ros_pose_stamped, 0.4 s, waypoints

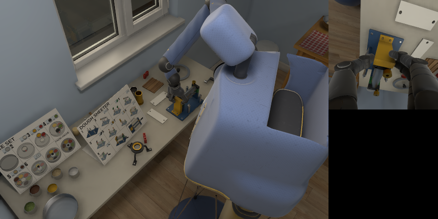R 397 -500 134, -6 -25 -97, 99 -16 -2, 42, tips 0 -34 177, 15 24 176, -15 39 178. Base. Camera 46 692 1523, 23 -60 -77, -93 -35 0
pose: {position: {x: 0.3966, y: -0.4999, z: 0.1337}, orientation: {x: 0.755, y: 0.643, z: -0.106, w: 0.074}}
gripper: {position: 0.0422}
thumb: {thumb_x: 0.0000, thumb_y: -0.0335, thumb_z: 0.1766}
index: {index_x: 0.0152, index_y: 0.0236, index_z: 0.1763}
middle: {middle_x: -0.0152, middle_y: 0.0386, middle_z: 0.1783}
base: {forward: 0.0000, left: 0.0000, turn_left: 0.000}

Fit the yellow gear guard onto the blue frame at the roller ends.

pose: {position: {x: 0.3966, y: -0.5005, z: 0.1307}, orientation: {x: 0.756, y: 0.642, z: -0.104, w: 0.074}}
gripper: {position: 0.0520}
thumb: {thumb_x: 0.0000, thumb_y: -0.0390, thumb_z: 0.1767}
index: {index_x: 0.0152, index_y: 0.0296, index_z: 0.1764}
middle: {middle_x: -0.0152, middle_y: 0.0441, middle_z: 0.1784}
base: {forward: 0.0000, left: 0.0001, turn_left: 0.000}
